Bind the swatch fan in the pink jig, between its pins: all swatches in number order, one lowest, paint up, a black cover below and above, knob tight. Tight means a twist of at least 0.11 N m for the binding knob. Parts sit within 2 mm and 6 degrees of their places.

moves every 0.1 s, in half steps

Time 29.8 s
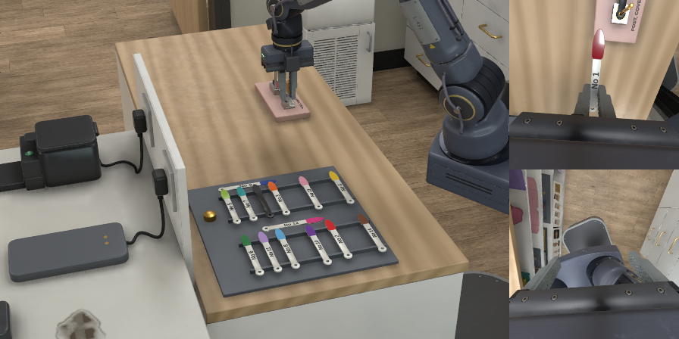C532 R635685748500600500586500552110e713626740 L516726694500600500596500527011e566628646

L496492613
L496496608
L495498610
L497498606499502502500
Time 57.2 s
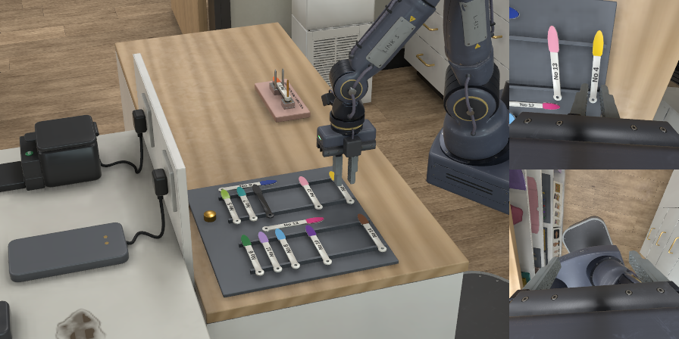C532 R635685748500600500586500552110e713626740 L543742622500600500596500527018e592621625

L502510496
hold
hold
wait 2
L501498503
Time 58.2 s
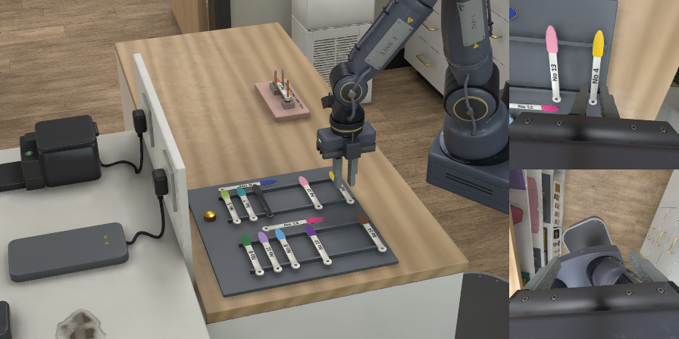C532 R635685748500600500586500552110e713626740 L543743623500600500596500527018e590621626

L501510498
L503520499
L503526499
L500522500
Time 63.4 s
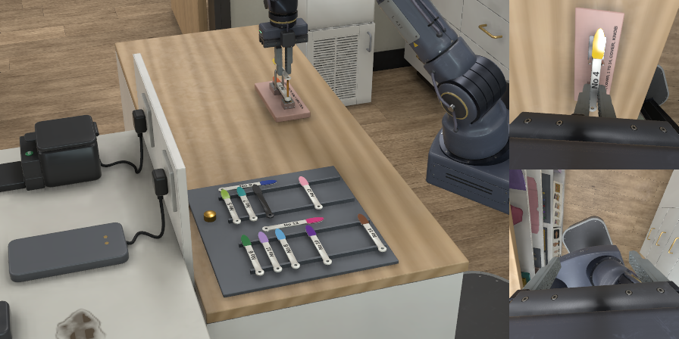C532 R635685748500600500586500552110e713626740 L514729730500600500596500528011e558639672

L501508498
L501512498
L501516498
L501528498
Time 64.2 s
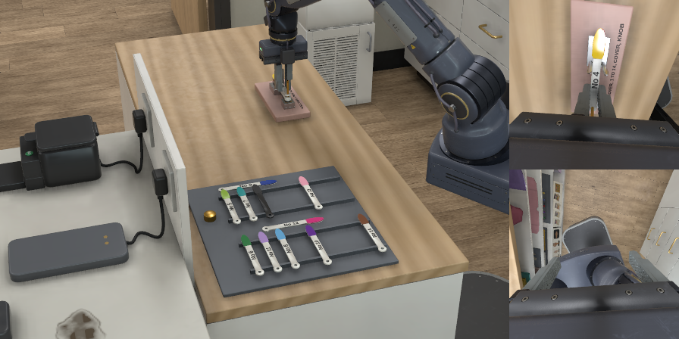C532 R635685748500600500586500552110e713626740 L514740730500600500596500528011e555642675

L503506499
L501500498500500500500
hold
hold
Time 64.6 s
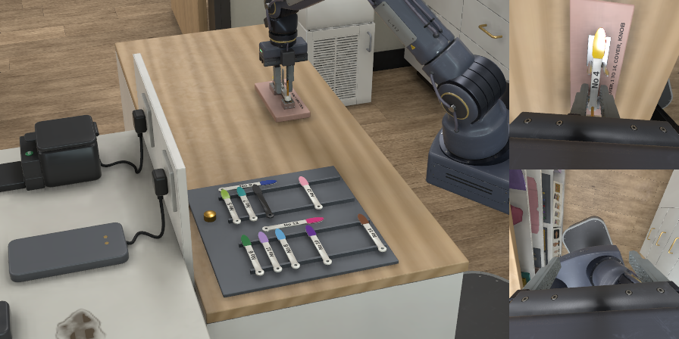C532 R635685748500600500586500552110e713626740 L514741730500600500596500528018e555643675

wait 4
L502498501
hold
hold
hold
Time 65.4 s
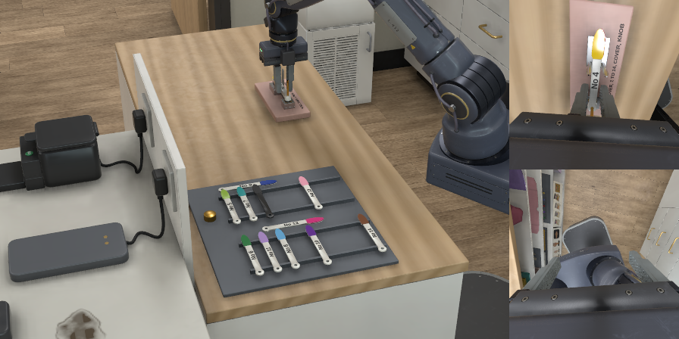C532 R635685748500600500586500552110e713626740 L514741730500600500596500527018e555643675

L501476498
L502450496
L499424488
L496418473
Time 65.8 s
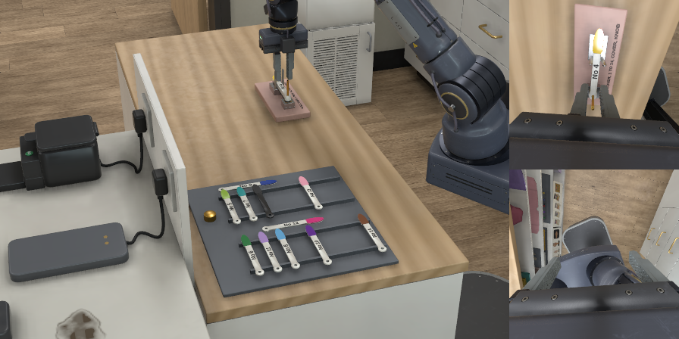C532 R635685748500600500586500552110e713626740 L514730729500600500596500527018e557640672

L488438440
L481468409
L477496392
L476504389
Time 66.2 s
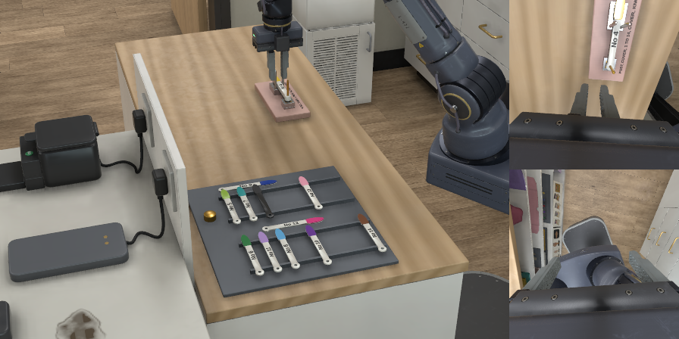C532 R635685748500600499586500552110e713626740 L510724711500600500596500528018e560634661

L478510390
L478510394
L477512392
L476512389
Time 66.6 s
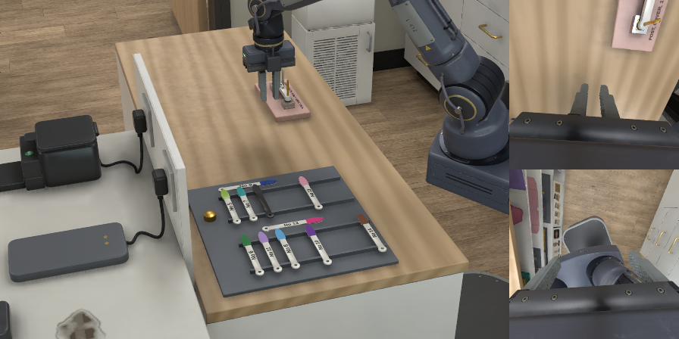C532 R635685748500600499586500552110e713626740 L505727688500600500596500527018e561632650

L479512392
L477512392
L479512392
L478512394
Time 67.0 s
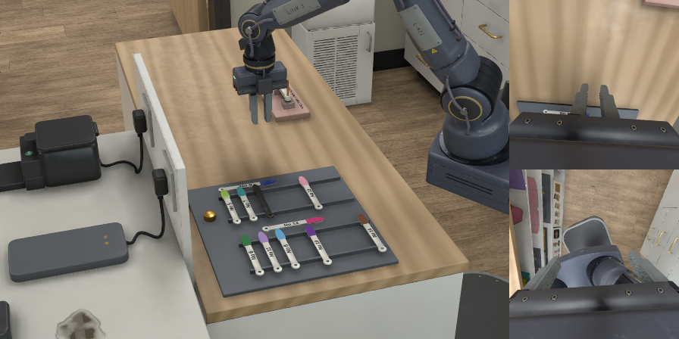C532 R635685748500600500586500552110e713626740 L500729669500600500596500527018e562631641

L479510392
L477510392
L479512392
L477512392
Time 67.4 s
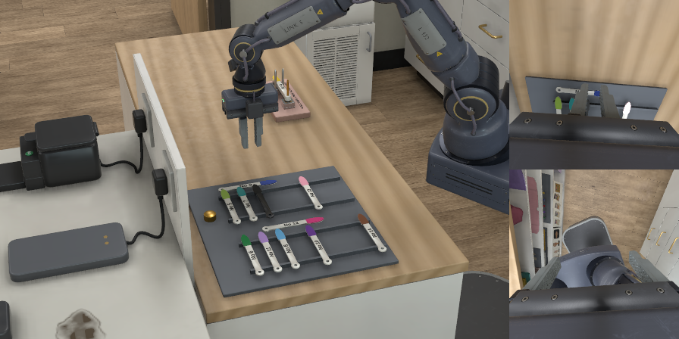C532 R635685748500600500586500552110e713626740 L495732647500600500596500527018e561633635

L478512394
L478510394
L478512390
L477512392
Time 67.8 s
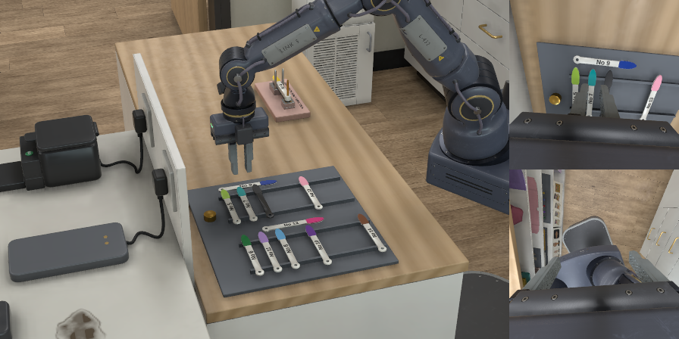C532 R635685748500600500586500552110e713626740 L489735622500600500596500527018e558637629

L478516399
L481522409
L489530438
L496532469
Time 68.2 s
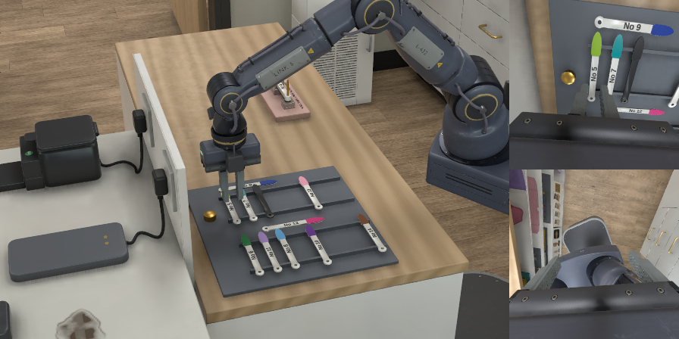C532 R635685748500600500586500552110e713626740 L486740606501600500596499527018e552643624

L500522491
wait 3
L502498501
hold
hold
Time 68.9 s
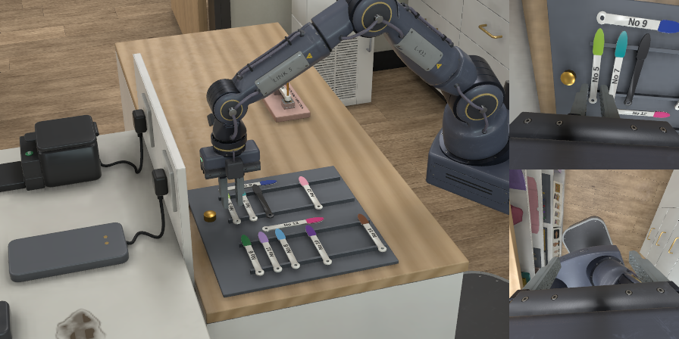C532 R635685748500600500586500552110e713626740 L485743606500600500596500527018e551645623

L502498501
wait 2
L503510504
L503520504502502501500
L504524502
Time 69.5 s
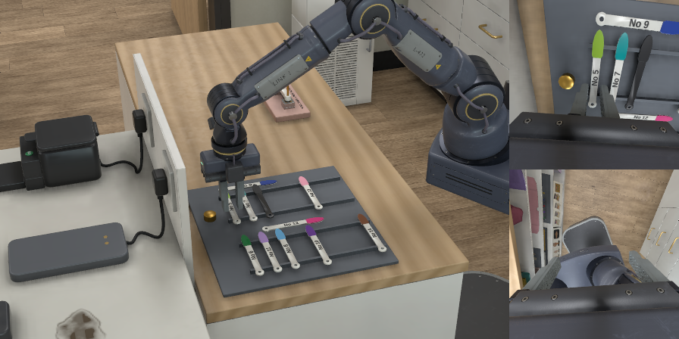C532 R635685748500600500586500552110e713626740 L485745606500600500596500527018e550646623

L503520499
L502512501
hold
hold
L502498501500500500490
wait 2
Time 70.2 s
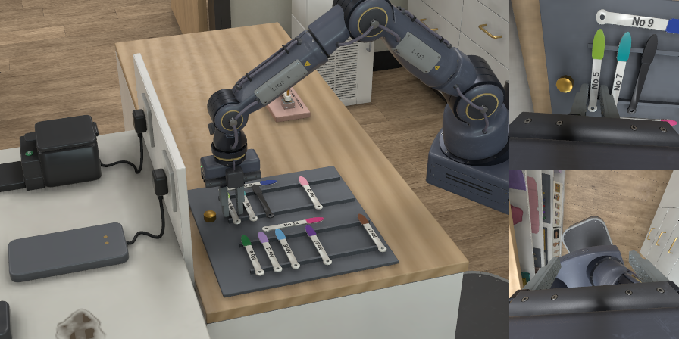C532 R635685748500600500586500552110e713626740 L485748606500600501596500527018e549647623

hold
hold
hold
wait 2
L503476504
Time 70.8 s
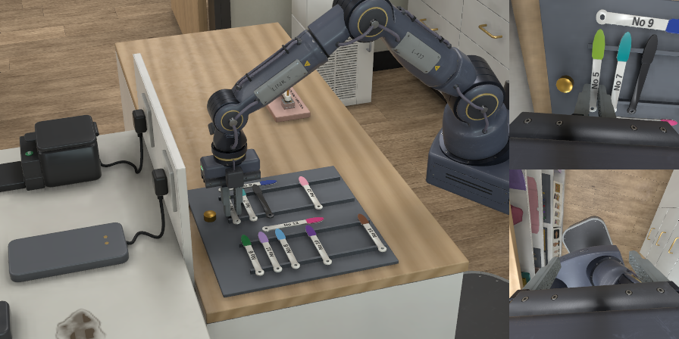C532 R635685748500600500586500552110e713626740 L485748606500600501596500527011e549647623

L505454512
L511444539
L520450571
L525464596
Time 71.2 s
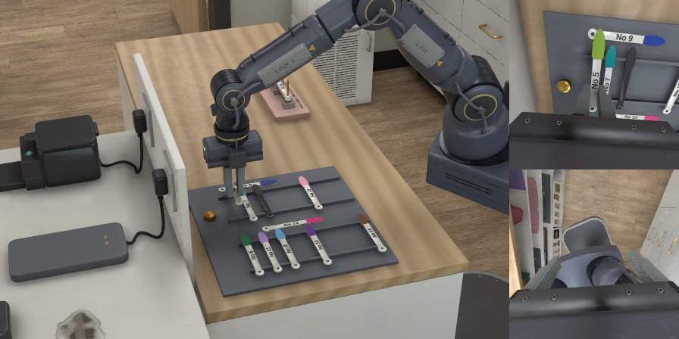C532 R635685748500600500586500552110e713626740 L487739614500600501596500527011e554641626

L527474606
L526480608
L527480610
L527480610
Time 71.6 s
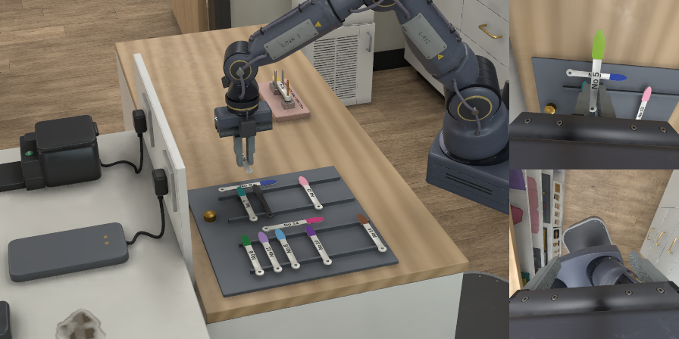C532 R635685748500600500586500552110e713626740 L492735633500600500596500527011e559635632

L527482609
L527482610
L527482609
L526482608
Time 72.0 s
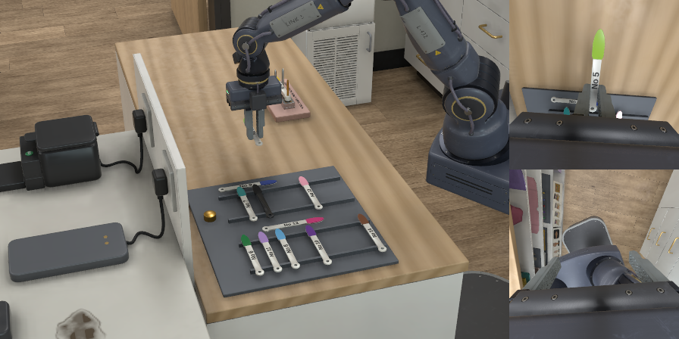C532 R635685748500600500586500552110e713626740 L497731658500600500596500527011e562632638

L527482610
L527482610
L527482606
L527486606
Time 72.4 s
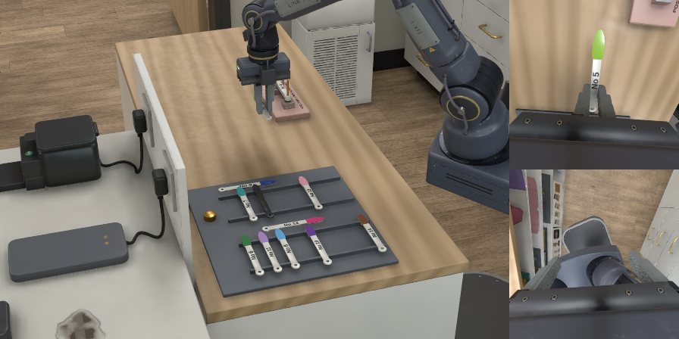C532 R635685748500600500586500552110e713626740 L503727681500600500596500527011e562631645

L527488606
L527490610500500500500
L527492609e494510564
L527496610e495514567
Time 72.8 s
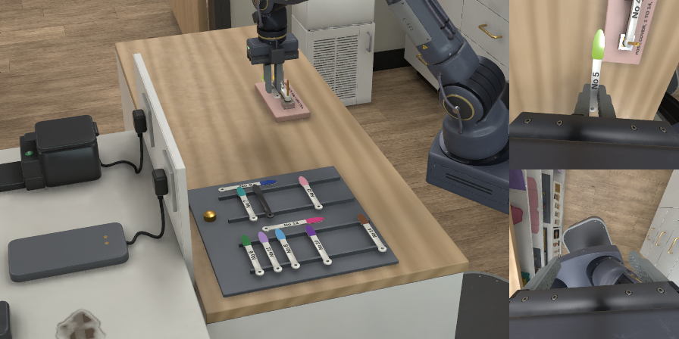C532 R635685748500600500586500552110e713626740 L508726703500600500596500527011e561633656

L526498608e491518565
L527500606
L523500595
L516508569
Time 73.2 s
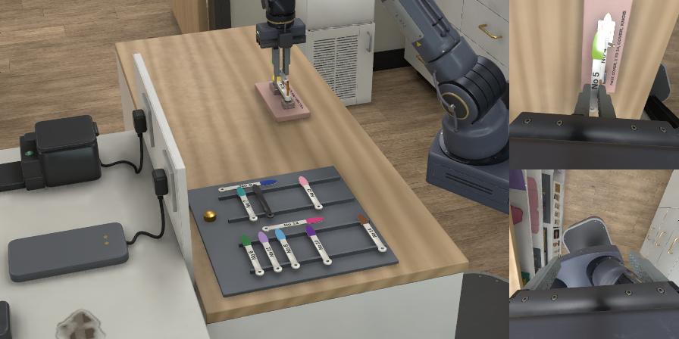C532 R635685748500600500586500552110e713626740 L513726722500600500596500527011e559636669

L510518541
hold
L503506504
hold
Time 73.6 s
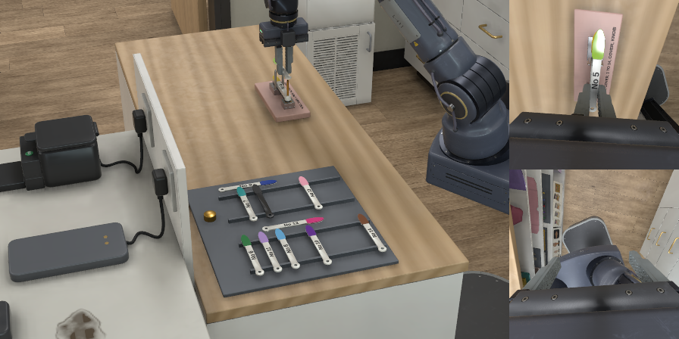C532 R635685748500600500586500552110e713626740 L515728730500600500596500527011e559639673

hold
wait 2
L500498496
hold
L500498496
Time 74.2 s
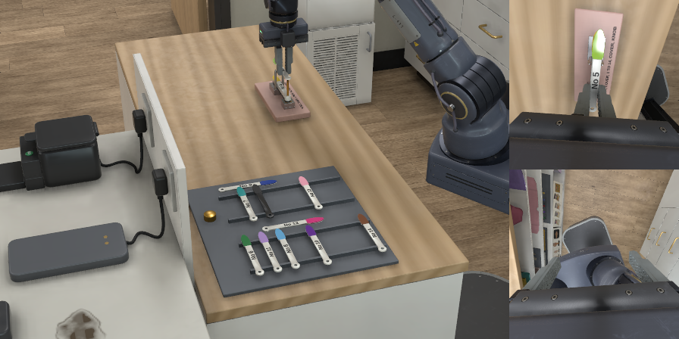C532 R635685748500600500586500552110e713626740 L514728730500600500596500527011e559639673

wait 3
L500502500500498500500
L500506500
L500510500
L501514498
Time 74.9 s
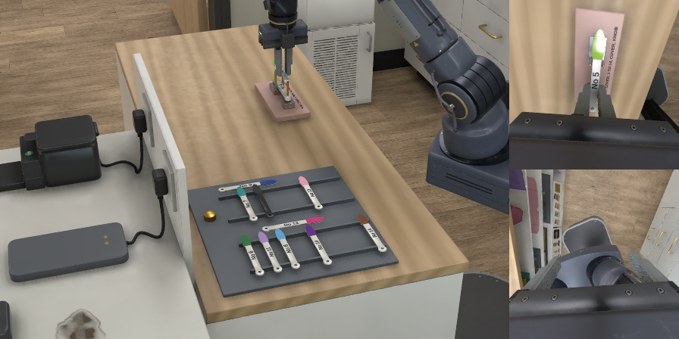C532 R635685748500600500586500552110e713626740 L514729730500600500596500528011e558639673

L503526499
L503538499
L501542498
L501538498500500500507
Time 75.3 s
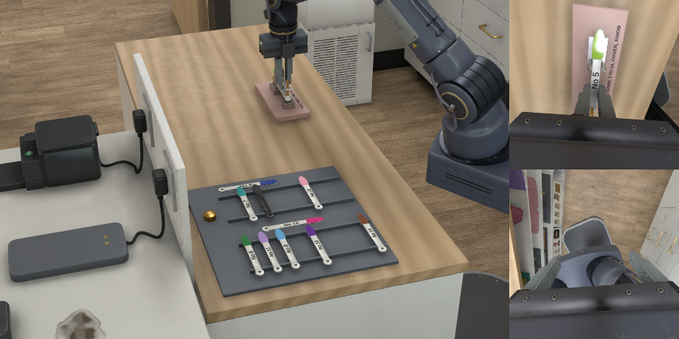C532 R635685748500600500586500552110e713626740 L514735730500600500596500528011e557641675

L501524498
hold
L501500498
hold
